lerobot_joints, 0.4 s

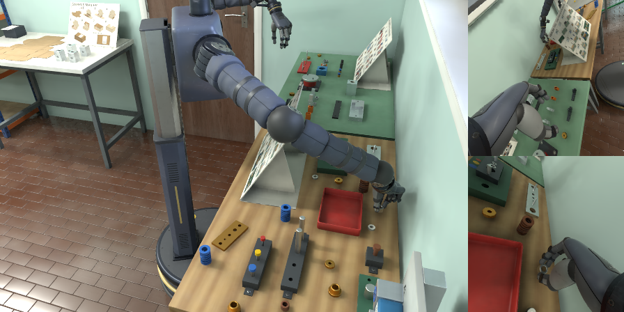R joints 67 64 -100 61 139 -36 -72, 553 -474 833, 0 0 -100, 79 62 0, 16, tips 15 29 124, 24 59 126, 6 61 125, -10 41 60, -21 40 54. L joints 103 90 -98 103 123 -75 -60, 418 399 1093, 0 0 -100, -33 94 0, 57, tips 15 -11 124, 24 -82 125, 6 -83 126, -10 -40 66, -21 -40 59. Torso joints 758. Base. Camera -5 -1329 1672, 9 82 -56, 99 -13 -4
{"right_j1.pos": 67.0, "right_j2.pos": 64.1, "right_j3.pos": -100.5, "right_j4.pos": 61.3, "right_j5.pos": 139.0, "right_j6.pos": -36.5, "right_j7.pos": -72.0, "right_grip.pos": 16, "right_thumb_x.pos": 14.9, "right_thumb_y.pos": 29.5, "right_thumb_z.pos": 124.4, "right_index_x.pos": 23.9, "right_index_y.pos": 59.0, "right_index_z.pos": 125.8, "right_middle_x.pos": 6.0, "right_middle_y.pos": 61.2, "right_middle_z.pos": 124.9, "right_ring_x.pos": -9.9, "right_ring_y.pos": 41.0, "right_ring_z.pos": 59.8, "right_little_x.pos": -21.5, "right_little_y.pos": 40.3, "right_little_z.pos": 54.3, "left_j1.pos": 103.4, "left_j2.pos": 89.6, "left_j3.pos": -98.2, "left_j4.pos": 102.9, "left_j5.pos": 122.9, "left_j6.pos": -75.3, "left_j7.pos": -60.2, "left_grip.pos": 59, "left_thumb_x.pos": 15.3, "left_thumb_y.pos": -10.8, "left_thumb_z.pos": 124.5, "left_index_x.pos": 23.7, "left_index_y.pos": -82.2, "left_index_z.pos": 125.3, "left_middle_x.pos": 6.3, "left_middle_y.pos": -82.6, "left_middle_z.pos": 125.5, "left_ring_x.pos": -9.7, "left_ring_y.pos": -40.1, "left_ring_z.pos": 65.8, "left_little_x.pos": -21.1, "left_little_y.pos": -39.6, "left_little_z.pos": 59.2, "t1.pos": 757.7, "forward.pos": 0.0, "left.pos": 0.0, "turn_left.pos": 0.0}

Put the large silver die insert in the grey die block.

{"right_j1.pos": 69.5, "right_j2.pos": 65.7, "right_j3.pos": -101.0, "right_j4.pos": 63.8, "right_j5.pos": 136.4, "right_j6.pos": -37.4, "right_j7.pos": -68.9, "right_grip.pos": 0, "right_thumb_x.pos": 15.9, "right_thumb_y.pos": 35.4, "right_thumb_z.pos": 122.3, "right_index_x.pos": 23.0, "right_index_y.pos": 54.0, "right_index_z.pos": 123.8, "right_middle_x.pos": 6.0, "right_middle_y.pos": 58.2, "right_middle_z.pos": 123.9, "right_ring_x.pos": -9.9, "right_ring_y.pos": 41.7, "right_ring_z.pos": 58.3, "right_little_x.pos": -21.7, "right_little_y.pos": 41.2, "right_little_z.pos": 52.9, "left_j1.pos": 103.4, "left_j2.pos": 89.6, "left_j3.pos": -98.2, "left_j4.pos": 102.9, "left_j5.pos": 122.9, "left_j6.pos": -75.3, "left_j7.pos": -60.2, "left_grip.pos": 59, "left_thumb_x.pos": 15.3, "left_thumb_y.pos": -11.1, "left_thumb_z.pos": 124.5, "left_index_x.pos": 23.7, "left_index_y.pos": -82.4, "left_index_z.pos": 125.3, "left_middle_x.pos": 6.2, "left_middle_y.pos": -82.9, "left_middle_z.pos": 125.5, "left_ring_x.pos": -9.8, "left_ring_y.pos": -40.2, "left_ring_z.pos": 65.4, "left_little_x.pos": -20.9, "left_little_y.pos": -39.6, "left_little_z.pos": 59.3, "t1.pos": 757.7, "forward.pos": 0.0, "left.pos": 0.0, "turn_left.pos": 0.0}
